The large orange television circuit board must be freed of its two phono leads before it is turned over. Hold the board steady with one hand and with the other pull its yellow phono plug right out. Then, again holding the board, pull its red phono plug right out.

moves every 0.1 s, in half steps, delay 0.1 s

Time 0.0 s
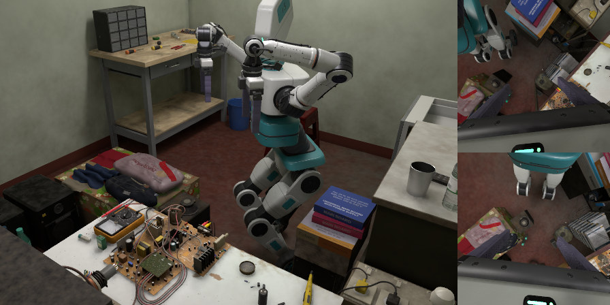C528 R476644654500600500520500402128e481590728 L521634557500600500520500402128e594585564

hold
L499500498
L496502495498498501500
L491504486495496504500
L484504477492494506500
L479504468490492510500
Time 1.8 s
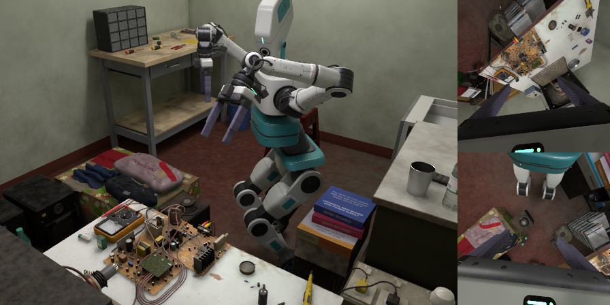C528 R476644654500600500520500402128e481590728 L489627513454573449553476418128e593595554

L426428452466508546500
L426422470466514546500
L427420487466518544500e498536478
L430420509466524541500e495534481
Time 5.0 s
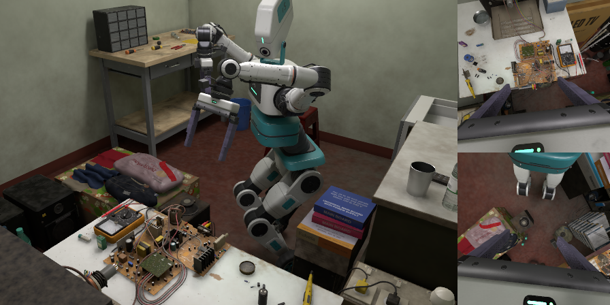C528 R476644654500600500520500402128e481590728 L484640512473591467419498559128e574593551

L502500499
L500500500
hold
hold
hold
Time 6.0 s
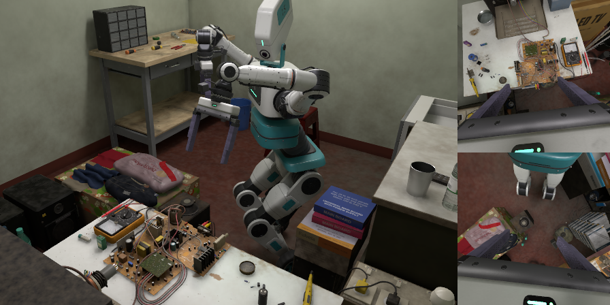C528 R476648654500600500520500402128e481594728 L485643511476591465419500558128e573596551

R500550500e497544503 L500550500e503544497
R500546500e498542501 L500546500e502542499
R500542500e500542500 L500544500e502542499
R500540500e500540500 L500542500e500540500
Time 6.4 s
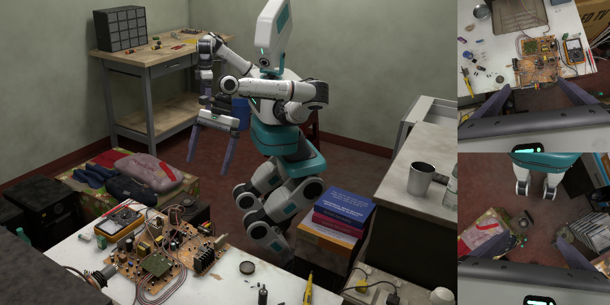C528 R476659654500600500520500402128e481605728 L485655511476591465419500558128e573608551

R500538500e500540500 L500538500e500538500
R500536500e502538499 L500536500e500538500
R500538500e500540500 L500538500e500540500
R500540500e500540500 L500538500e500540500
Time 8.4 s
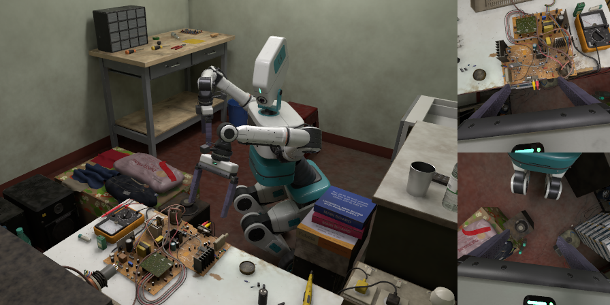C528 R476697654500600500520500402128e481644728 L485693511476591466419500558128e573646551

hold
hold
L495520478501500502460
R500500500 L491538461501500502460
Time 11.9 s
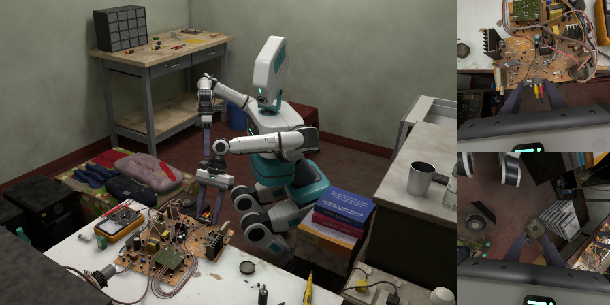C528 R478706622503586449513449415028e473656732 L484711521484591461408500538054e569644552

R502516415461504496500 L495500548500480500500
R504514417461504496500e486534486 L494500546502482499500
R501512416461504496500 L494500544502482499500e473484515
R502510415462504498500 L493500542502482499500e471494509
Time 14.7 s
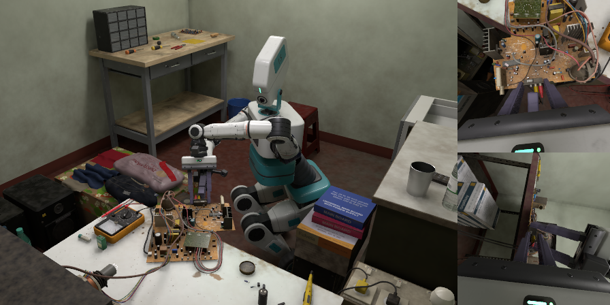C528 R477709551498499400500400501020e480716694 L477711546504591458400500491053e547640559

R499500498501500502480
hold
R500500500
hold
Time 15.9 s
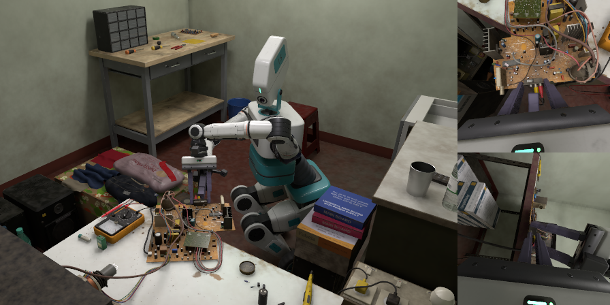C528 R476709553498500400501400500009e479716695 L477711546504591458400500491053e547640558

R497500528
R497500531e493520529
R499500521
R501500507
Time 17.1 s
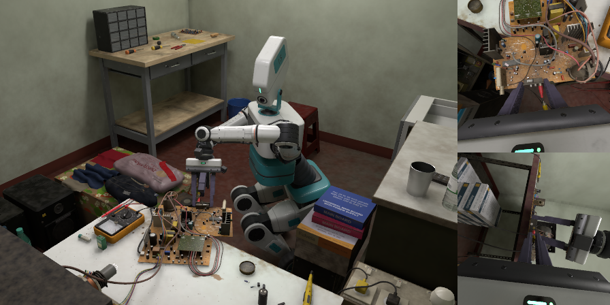C528 R476709559498500400501400500009e477719701 L480711539496591458400500510053e556645553

L512500467500518500500
L507500481500510500513
L502500490
hold
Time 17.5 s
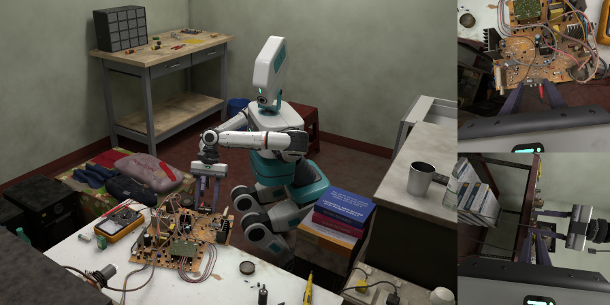C528 R476709559498500400501400500009e477719701 L482711534492591459402500520053e561648550

hold
hold
L500500500
hold
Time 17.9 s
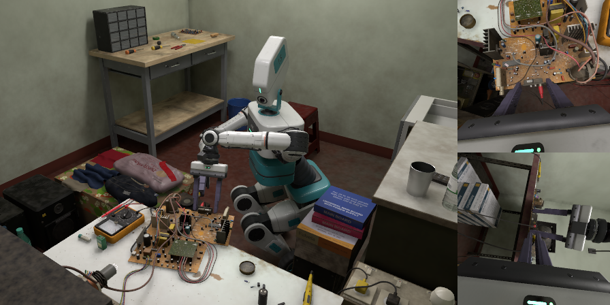C528 R476709559498500400501400500009e477719701 L482711534492591459402500519066e561648549

hold
L501478504
L502456512504498499500
L502446522513494500500
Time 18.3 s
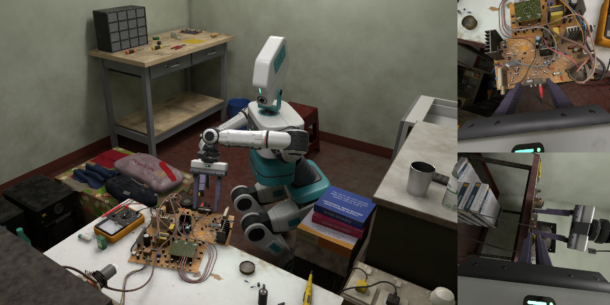C528 R476709559498500400501400500009e477719701 L482708535492591459402500519066e562647550

L498452533522490498460
L489454543526490497460
L477458550526490497460e461484519
L468478555524488498500
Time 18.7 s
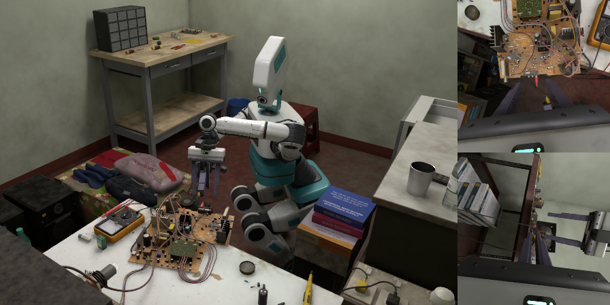C528 R476709559498500400501400500009e477719701 L480696544496597476401499511065e556642555

L465500558524488498460
L476516549526490497481
L488526536524490498500
L495520519516494500500
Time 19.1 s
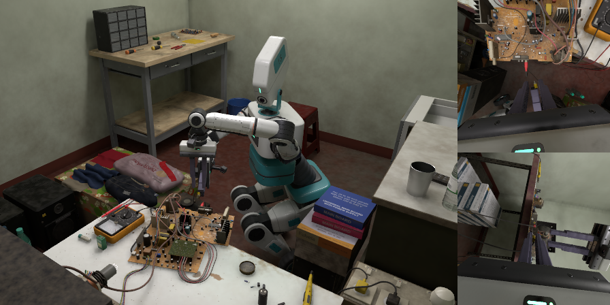C528 R476709559498500400501400500009e477719701 L475698553500600492400500504026e549642557

L499506508506498501500
hold
hold
hold
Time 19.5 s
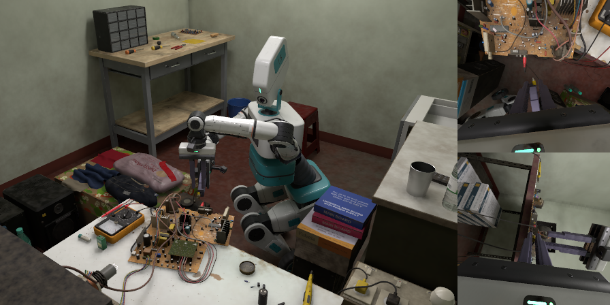C528 R476709559498500400501400500009e477719701 L474700555500600496400500502024e549643556

hold
hold
hold
hold
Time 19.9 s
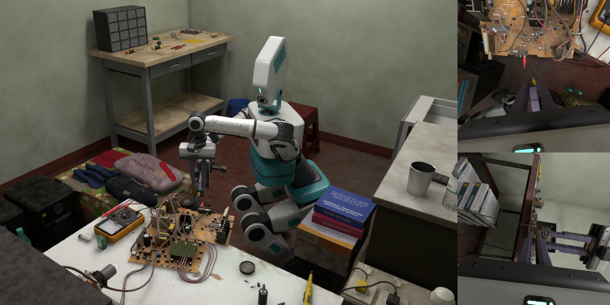C528 R476709559498500400501400500009e477719701 L474700555500600496400500502024e549643556

hold
hold
L499524498
L499546498
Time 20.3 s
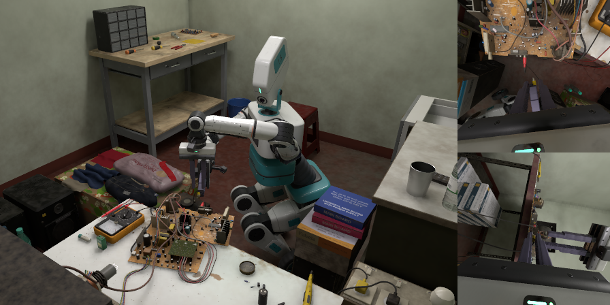C528 R476709559498500400501400500009e477719701 L474700555500600496400500502024e549643556

L499546498
L500534500
L500524500
L500514500
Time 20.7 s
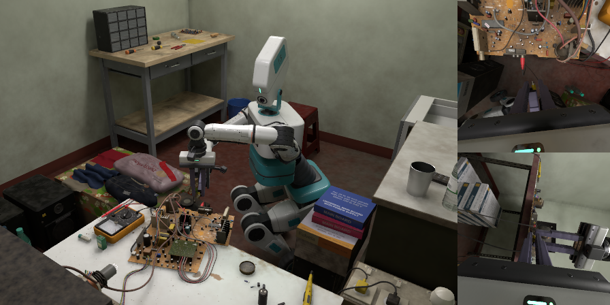C528 R476709559498500400501400500009e477719701 L474710555500600496400500502024e549646554

hold
L500502500
L500500500500500500475
hold
hold
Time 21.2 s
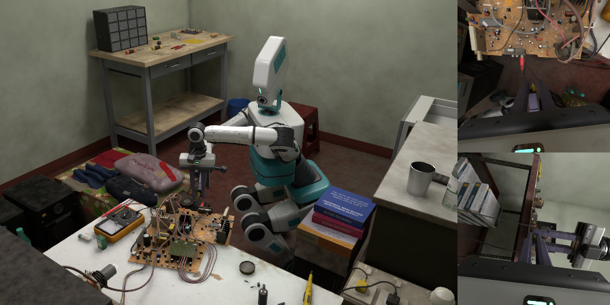C528 R476709559498500400501400500009e477719701 L474710555500600496400500502024e549646553

hold
hold
hold
R502500499500498500515
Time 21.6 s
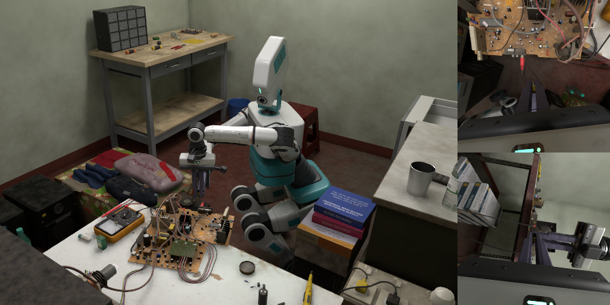C528 R476709559498500400501400500009e478720701 L474710555500600496400500501009e549646553

hold
R500500500500500500500
hold
R503500503 L507500499500502500500
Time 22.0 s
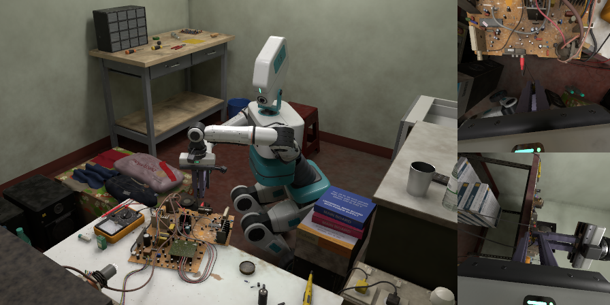C528 R476709559498500400501400500024e477719701 L474710555500600496400500502009e549646554

R505500512 L530494496496506501500e530508486
R507500528 L555484491494508502500e556514477
R511500545 L578476482493510501500e576522473
R505504556 L598474468492510499500
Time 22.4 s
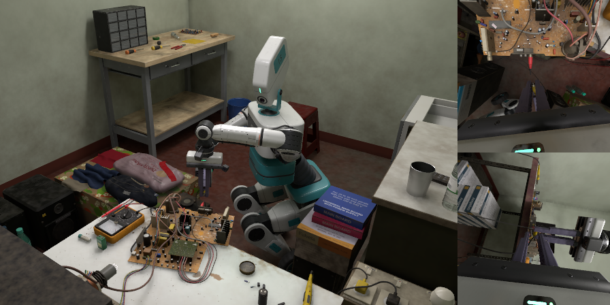C528 R479708563499499400501400501024e478723705 L484707554497600493400497507010e561649549

R498506551 L602472460490510498500
R504500530500500500500 L598472455492510496500e581534485
R501502514 L593476443492510496500e581524498
L590480439492510499500e579522505
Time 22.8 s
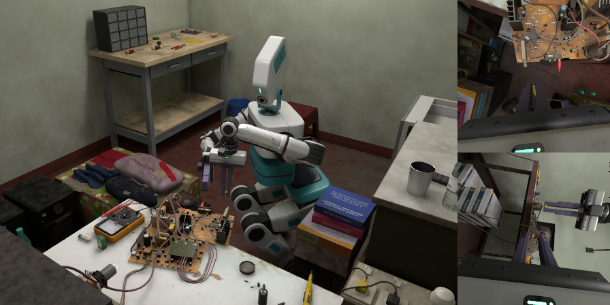C528 R480708571499499400501400501024e477727711 L503702545495599488401496513009e575656545

R500500500 L583484434492510499500e576516513
L577486426492510499500e573498525
L573488419490510498500e570480538
L569490414492510499500e564468546
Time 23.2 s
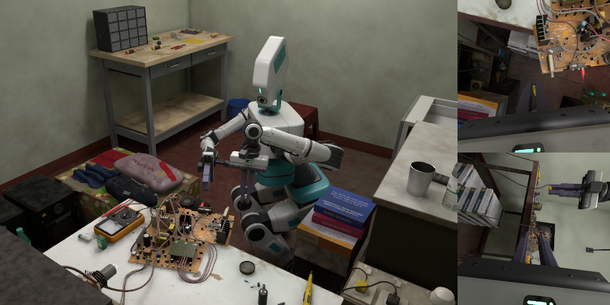C528 R480709571498500400501400500024e477727712 L522699528493598482403497523009e596659549

L563494409492508499500e550466544
L556496404490508500500e534486526
L546498399490510503500
L538502396491510502500
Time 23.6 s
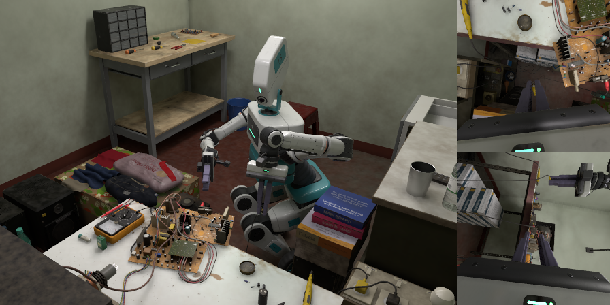C528 R480709571498500400501400500024e477727712 L534698508490597478405497530009e604657555

L531506394490508500500
L523508393490508500500
L512512392490510500500
L499514392488510502500
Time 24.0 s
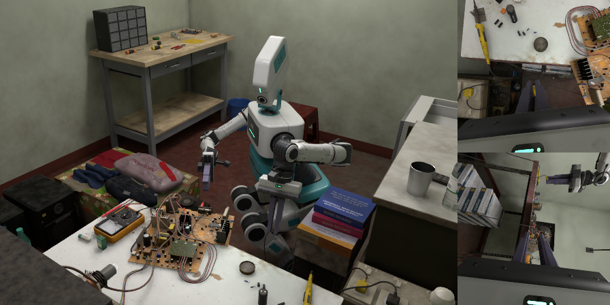C528 R480709571498500400501400500024e477727712 L539700488488596474407498536009e602660552

L487516394488510502500
L477518397488510502500
L470520411488508502500
L471520431490508503500
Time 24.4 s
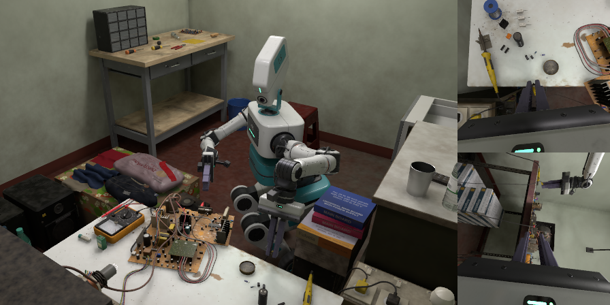C528 R480709571498500400501400500024e477727711 L534705464484594469410499544009e587665543

L481526461
L493532485
L496528495
L499526498
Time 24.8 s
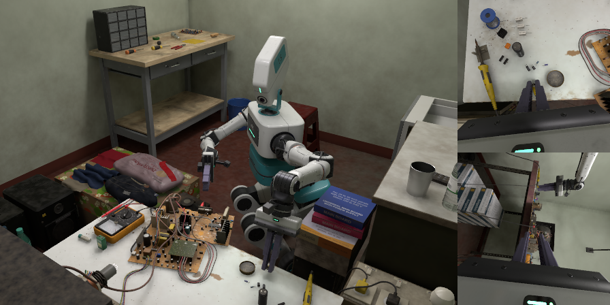C528 R480709571498500400501400500024e477727711 L532710460482593467411500546009e584667542

L500524500
L498518501502500499510
L498510501
hold
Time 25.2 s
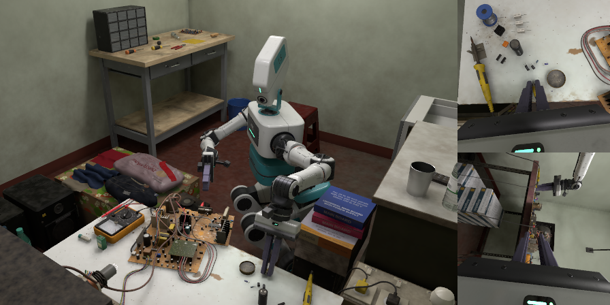C528 R480709571498500400501400500024e477727712 L532713460482593467411500547011e585669542

hold
hold
hold
L501480502500496500500
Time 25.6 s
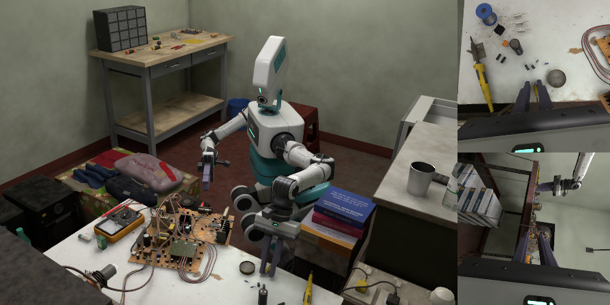C528 R480709571498500400501400500024e477727711 L532713459483593467411500546019e585669542

L503458510498494501500
L507444533498492501500e523478515
L507452559498492501540e544486518
L494460578500492500540
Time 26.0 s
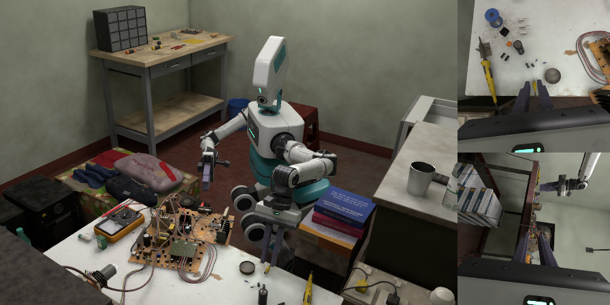C528 R480709571498500400501400500024e477727711 L533705465484592465409500542019e587666543

L479466590500492500540
L464476595500492500540
L456482594500492500540
L447486593500494500525
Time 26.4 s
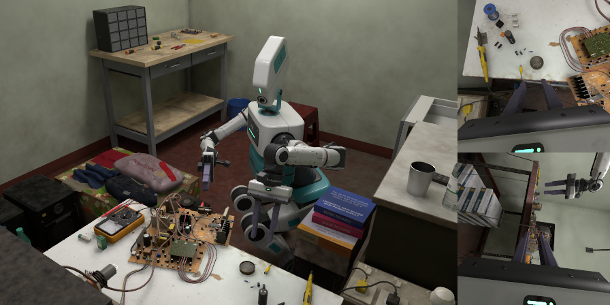C528 R480709571498500400501400500024e477727711 L528698484486592463407500537053e596662548

L443490591500494500500
L439494587501492502500
L434500583501492502500
L431502583501494502500
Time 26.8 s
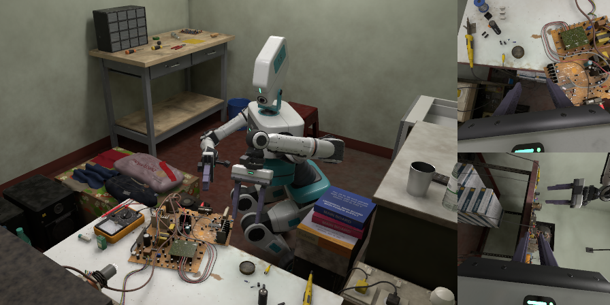C528 R480709571498500400501400500024e477727711 L514696505488591461405501530067e592654550

L429504580501494502500
L426510577501494502500
L422514575501494502500
L420516569500494503500
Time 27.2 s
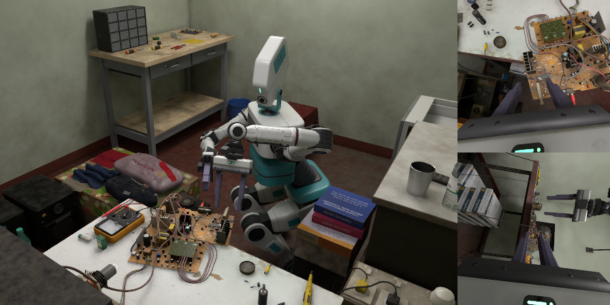C528 R480709571498500400501400500024e477727711 L500697520490591460403501526067e583647552

L419520562500494503500
L427524550501494502500
L441522536501494502500e438490510
L466514518e466502500
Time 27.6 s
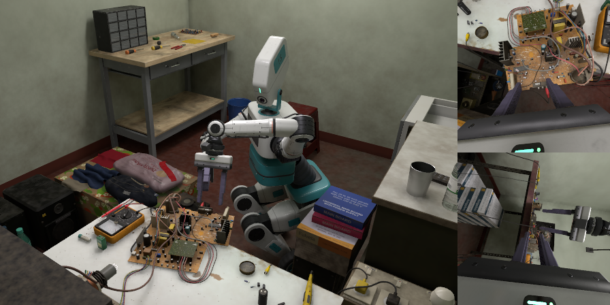C528 R480709571498500400501400500024e477727711 L483702533492591458402501520067e564638558

L487506506e490504498
L496500501500500503500e500502497
hold
L500500500
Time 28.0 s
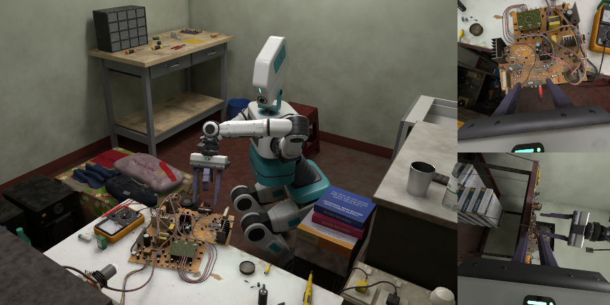C528 R480709571498500400501400500024e477727711 L482703534492591458402500519067e562638557

L500502500
L501518502502502499500
L503534503
L503536500500502500500
L501528502
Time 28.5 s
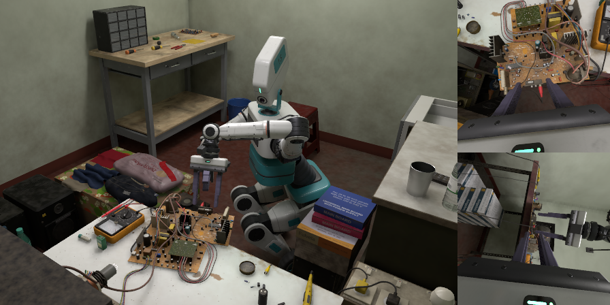C528 R480709571498500400501400500024e477727711 L482706534492591459402500520067e562639556

L500520500
L500512500
hold
hold
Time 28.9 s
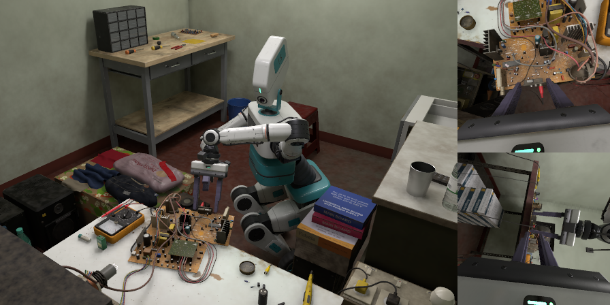C528 R480709571498500400501400500024e477727711 L482711534491591459402500521067e562640555

L500500500500500500460
L500500500500500500460
L500500500500500500460
hold
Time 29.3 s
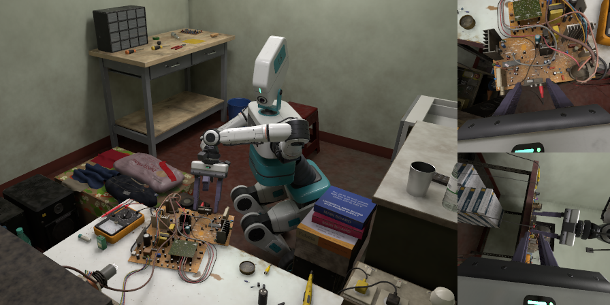C528 R480709571498500400501400500024e477727711 L482711534491591459402500521055e562640555

L500500500500500500490
L500500500500500500490
L500500500500500500490
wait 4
R498500494500500500504 L499500506500496500500
R494500489 L499500514500490500500
R492500484500502500500 L491500530500482500500e469492510
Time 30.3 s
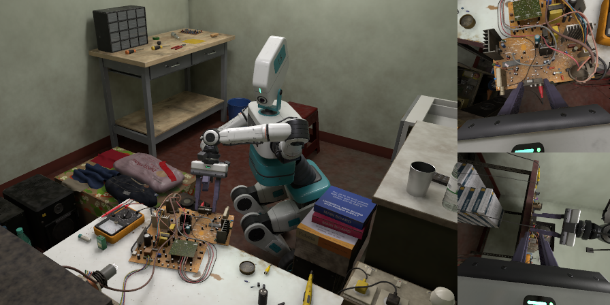C528 R479709570498500400501400500024e477726711 L482711535492591458402500518053e561639556

R489500478 L485500541502474499500e452496511
R487502472502502499500 L480500545502470499500e443498513
R488502473502502499500 L481500539502472499500e448502512
R491500479500502500500 L485500528500478500500e458504509
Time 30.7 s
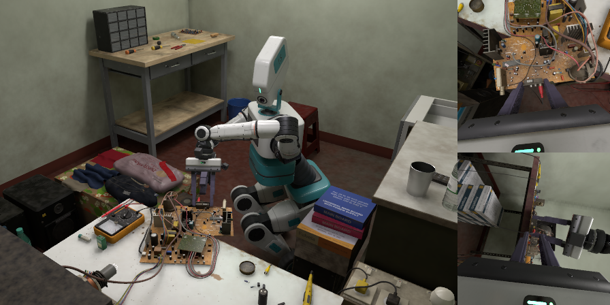C528 R477709565497500400500400500028e477725707 L479711543500591458400500500054e553639558

R493500488 L490500516500488500500e474506503
L495500507500496500500e489504499
R499500498
hold
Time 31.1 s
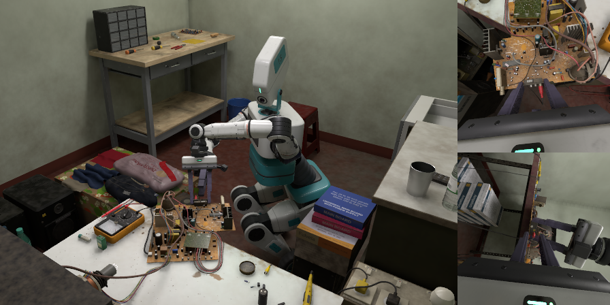C528 R476709563496500400500400500028e478723704 L477711546504591458400500491053e547640559

hold
hold
hold
R501496476499502498492
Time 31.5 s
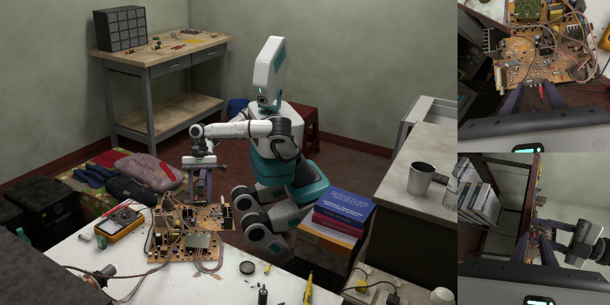C528 R476709563496500400500400500028e478723704 L477711546504591458400500491053e547640559

R500496450
R501498448
R495498460
R491500474
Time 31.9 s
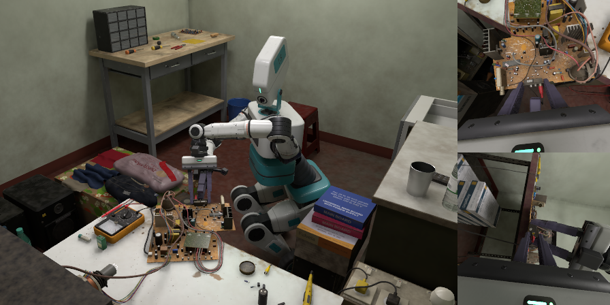C528 R475708553496499400499400501020e481719695 L477711546504591458400500491053e547640559

R486500486
hold
R496500498
hold
